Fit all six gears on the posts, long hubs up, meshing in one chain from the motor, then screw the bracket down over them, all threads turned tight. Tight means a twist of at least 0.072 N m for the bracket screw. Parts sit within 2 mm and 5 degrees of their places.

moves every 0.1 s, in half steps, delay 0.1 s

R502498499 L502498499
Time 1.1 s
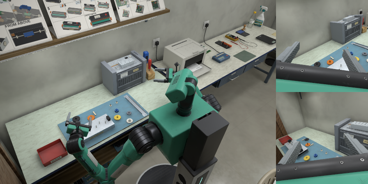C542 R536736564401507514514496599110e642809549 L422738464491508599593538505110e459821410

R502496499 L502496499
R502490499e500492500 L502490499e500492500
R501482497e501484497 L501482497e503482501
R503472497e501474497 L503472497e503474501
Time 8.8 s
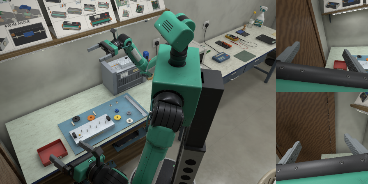C542 R442664510424507436435496576110e524737579 L441666359420508560558538572110e505749350

hold
hold
hold
hold
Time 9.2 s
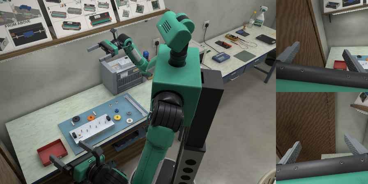C542 R442664510424507436435496576110e524737579 L441666359420508560558538572110e505749350

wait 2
R504498499
R508500491500494502500
R511502482499488506500e512504502
R517504472496484510500e520506503
R522504465492480513500e524508502
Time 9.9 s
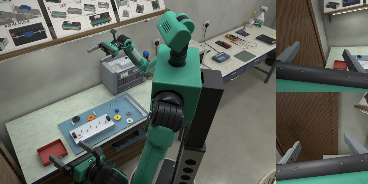C542 R443665507427504431431494572110e525737579 L441666359420508560558538572110e505749350

R527504460489476514500e530508503
R531502461485476516500e536508502
R532500465479478517500e540510503
R529498474471482517500e546510504
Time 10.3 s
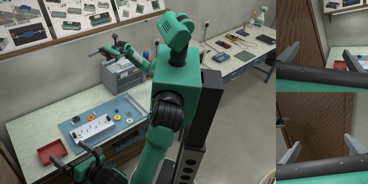C542 R449665499440490421421493561110e532739580 L441666359420508560558538572110e505748350

R520498487465490516500e550508504
R510504502462498512500e552506505
R497514516461508506500e554506503
R482530534460522497500e559504502
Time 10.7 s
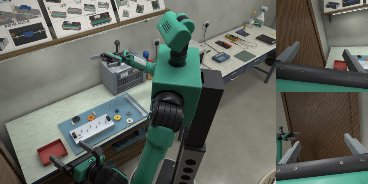C542 R452666497446464424418500558110e542741581 L441666359420508560558538572110e505749350

R468556547462534487500e560502502
R458586556470542475500e560500504
R455622561480548462500e558496504
R463654561490550452500e558492506
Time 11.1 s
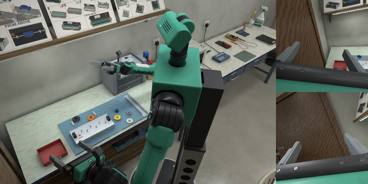C542 R442686509420460455443529577110e559741582 L441666359420508560558538572110e505749350

R480684558502548441500e556488507
R506706550512542431500e554484507
R534718540521536424500e549484508
R564720529527526421500e543482509
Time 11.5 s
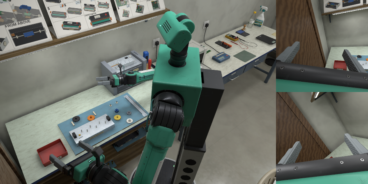C542 R441723519402500481482541590110e568739583 L441666359420508560558538572110e505749350

R590708519529514422500e539482509
R609688512529506424500e535482508
R621664506528498428500e532484505
R623636502523492435500e526486504
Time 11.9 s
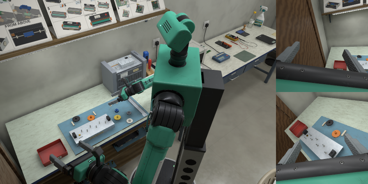C542 R465770523420560497510518598110e580734584 L441666359420508560558538572110e505748351

R615606501519490444500e521488506
R601578501516490454500e515492505
R581554499510490463500e510494502
R555534499506494475500e506496501
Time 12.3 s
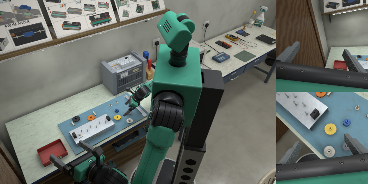C542 R485788524444583501507504600110e584732585 L441666359420508560558538572110e505749350

R528516501504496488500e502498500
R508504499501498496500
hold
hold
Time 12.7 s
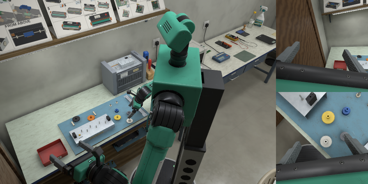C542 R490791524451587501504501600110e585732585 L441666359420508560558538572110e505749350

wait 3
R502498500
hold
hold
R504516503500500500470
R503534505500500500460
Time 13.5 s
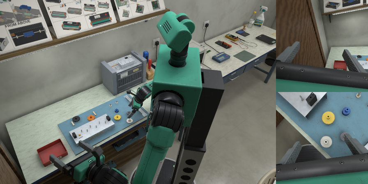C542 R490793524451587501504501600105e585732585 L441666359420508560558538572110e505749350

R503546507500500500460
R505552507500500500460
R505550505500500500465
R504544503
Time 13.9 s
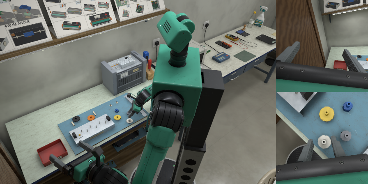C542 R491802525452588501504501600034e585733584 L441666359420508560558538572110e505749350

R502538502
R502536500e505512483
R502532500
R502526500
